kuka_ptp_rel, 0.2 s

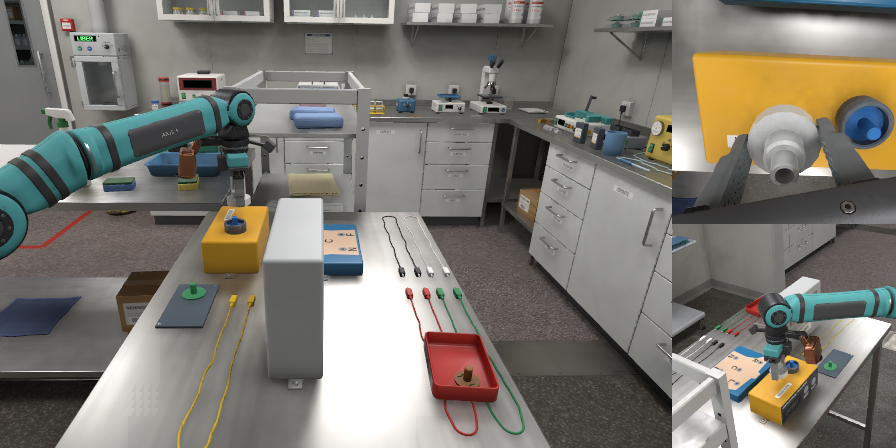R joints -44 30 52 0 97 -145, 700 609 1020, 0 0 -100, 15 -99 0, 57. Base. Camera 763 -503 1398, 15 91 -38, 99 -16 2

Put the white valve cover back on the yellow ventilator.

PTP_REL {A1 2.03, A2 -4.29, A3 6.50, A4 0.13, A5 -2.11, A6 -12.74}
GRIP(47.9)
